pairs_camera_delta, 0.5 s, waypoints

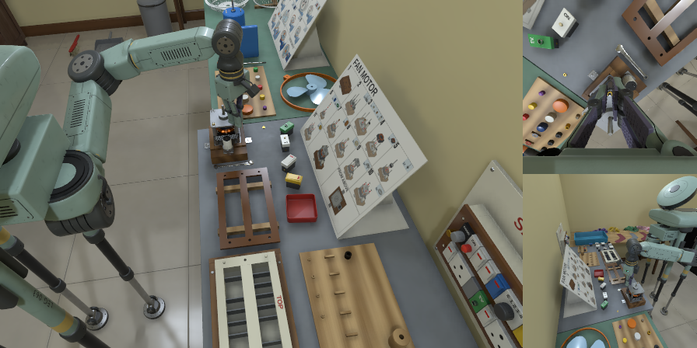R -71 -162 997, 4 66 75, -62 60 -50, 7. Base. Camera 770, -4 -66 -75

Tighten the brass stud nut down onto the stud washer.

position x=-4 y=+2 z=+0 rotation rx=+1.6 ry=+29.2 rz=+33.3 grip=-7 | base forward=+0 left=+0 turn_left=+0.0
